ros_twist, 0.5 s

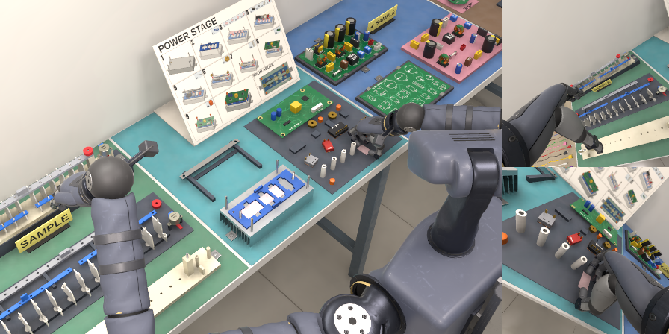R 511 -369 -5, 0 0 -100, 100 6 0, 18, tips 17 23 106, 17 68 107, 7 44 72, -10 40 63, -21 39 57. L 539 421 353, 0 0 -100, -99 -17 0, 96, tips 15 12 123, 21 -106 124, 4 -106 125, -13 -107 122, -28 -104 102. Base. Camera -208 688 1333, 49 -44 -75, -65 -76 1

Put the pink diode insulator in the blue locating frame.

right_twist: {linear: {x: 0.002, y: 0.025, z: 0.118}, angular: {x: -0.04, y: -0.01, z: 0.00}}
right_gripper: {position: 0.002}
right_thumb: {thumb_x: 0.000, thumb_y: -0.002, thumb_z: 0.000}
right_index: {index_x: 0.000, index_y: 0.000, index_z: 0.000}
right_middle: {middle_x: 0.000, middle_y: 0.000, middle_z: -0.009}
right_ring: {ring_x: 0.000, ring_y: 0.000, ring_z: -0.009}
right_little: {little_x: -0.001, little_y: 0.003, little_z: -0.006}
left_twist: {linear: {x: 0.000, y: 0.000, z: 0.000}, angular: {x: 0.00, y: 0.00, z: 0.00}}
left_gripper: {position: 0.096}
left_thumb: {thumb_x: 0.000, thumb_y: 0.000, thumb_z: 0.000}
left_index: {index_x: 0.000, index_y: 0.000, index_z: 0.000}
left_middle: {middle_x: 0.000, middle_y: 0.000, middle_z: 0.000}
left_ring: {ring_x: 0.000, ring_y: 0.000, ring_z: 0.000}
left_little: {little_x: 0.000, little_y: 0.000, little_z: 0.000}
cmd_vel: {linear: {x: 0.000, y: 0.000}, angular: {z: 0.000}}
